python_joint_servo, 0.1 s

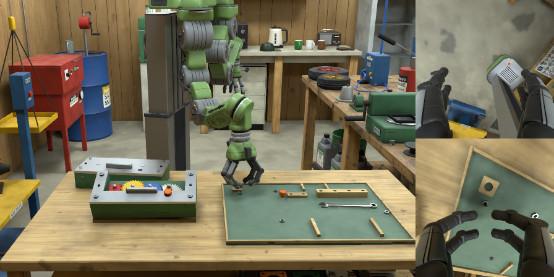R joints 53 -8 48 72 131 134 37, 351 -545 906, 8 -9 -99, 75 67 0, 21, tips 18 -18 131, 18 18 130, -18 19 131, -18 -18 130. L joints 92 -57 89 84 67 -157 106, 70 467 978, 0 0 -100, 66 -76 0, 126, tips 18 74 147, 18 -74 147, -18 -74 147, -18 74 147. Torso joints 757. Base. Camera 633 -1850 1498, -28 91 -31, 96 29 0
right.servo_j([0.917, -0.138, 0.846, 1.257, 2.292, 2.334, 0.638])
right.gripper.move(0.021)
right.move_thumb(0.018, -0.018, 0.131)
right.move_index(0.018, 0.018, 0.130)
right.move_middle(-0.018, 0.019, 0.131)
right.move_ring(-0.018, -0.018, 0.130)
left.servo_j([1.608, -0.987, 1.553, 1.459, 1.177, -2.735, 1.856])
left.gripper.move(0.126)
left.move_thumb(0.018, 0.074, 0.147)
left.move_index(0.018, -0.074, 0.147)
left.move_middle(-0.018, -0.074, 0.147)
left.move_ring(-0.018, 0.074, 0.147)
torso.move(0.757)
base.move(0.000, 0.000, 0.000)

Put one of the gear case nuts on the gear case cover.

right.servo_j([0.912, -0.129, 0.789, 1.264, 2.337, 2.266, 0.677])
right.move_index(0.018, 0.019, 0.130)
right.move_middle(-0.018, 0.019, 0.130)
right.move_ring(-0.018, -0.019, 0.130)
